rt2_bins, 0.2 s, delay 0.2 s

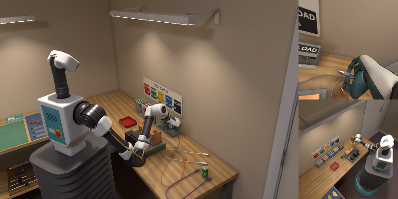R 485 -375 164, 14 20 -97, 67 -74 -6, 2, tips 19 34 106, 20 57 108, 6 45 62, -10 43 55, -22 42 50. Base. Camera -686 -1004 997, 75 51 -41, 54 -84 -6

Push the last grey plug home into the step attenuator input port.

0 130 127 128 129 128 126 255 128 128 128 128 128 128 128 128 128 128 128 128 128 128 128 128 128 128
